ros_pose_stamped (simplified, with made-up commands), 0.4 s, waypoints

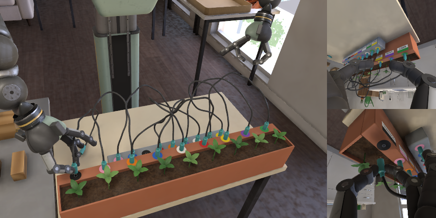R 709 -310 168, 27 39 -88, -83 56 0, 7, tips 0 -13 144, 23 78 145, 0 11 146, -23 78 145. L 502 354 245, 34 -35 -87, 71 71 -1, 24, tips 0 22 129, 23 -102 129, 0 -20 130, -23 -103 129. Base. Camera 1162 -278 711, -70 32 -64, 36 93 7
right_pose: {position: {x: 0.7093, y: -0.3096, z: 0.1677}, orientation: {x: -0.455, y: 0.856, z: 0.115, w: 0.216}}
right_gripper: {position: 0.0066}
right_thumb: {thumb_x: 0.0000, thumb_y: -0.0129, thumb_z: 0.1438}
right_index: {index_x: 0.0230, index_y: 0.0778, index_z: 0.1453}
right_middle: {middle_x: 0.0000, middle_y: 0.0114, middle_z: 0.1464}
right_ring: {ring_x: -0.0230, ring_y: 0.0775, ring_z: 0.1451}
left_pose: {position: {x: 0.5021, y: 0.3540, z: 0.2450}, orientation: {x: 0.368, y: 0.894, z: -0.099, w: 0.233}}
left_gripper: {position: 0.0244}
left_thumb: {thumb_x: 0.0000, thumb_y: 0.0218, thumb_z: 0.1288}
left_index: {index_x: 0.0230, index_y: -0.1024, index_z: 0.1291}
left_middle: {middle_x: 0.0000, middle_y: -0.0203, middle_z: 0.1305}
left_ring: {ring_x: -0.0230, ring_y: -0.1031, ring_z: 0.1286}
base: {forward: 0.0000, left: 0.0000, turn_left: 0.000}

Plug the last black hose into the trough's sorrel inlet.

right_pose: {position: {x: 0.7076, y: -0.3094, z: 0.1608}, orientation: {x: -0.455, y: 0.856, z: 0.114, w: 0.218}}
right_gripper: {position: 0.0000}
right_thumb: {thumb_x: 0.0000, thumb_y: 0.0148, thumb_z: 0.1276}
right_index: {index_x: 0.0230, index_y: 0.0775, index_z: 0.1455}
right_middle: {middle_x: 0.0000, middle_y: -0.0308, middle_z: 0.1164}
right_ring: {ring_x: -0.0230, ring_y: 0.0782, ring_z: 0.1452}
left_pose: {position: {x: 0.5022, y: 0.3542, z: 0.2449}, orientation: {x: 0.368, y: 0.894, z: -0.099, w: 0.233}}
left_thumb: {thumb_x: 0.0000, thumb_y: 0.0215, thumb_z: 0.1293}
left_index: {index_x: 0.0230, index_y: -0.1023, index_z: 0.1294}
left_middle: {middle_x: 0.0000, middle_y: -0.0200, middle_z: 0.1304}
left_ring: {ring_x: -0.0230, ring_y: -0.1036, ring_z: 0.1289}
base: {forward: 0.0001, left: -0.0001, turn_left: 0.000}
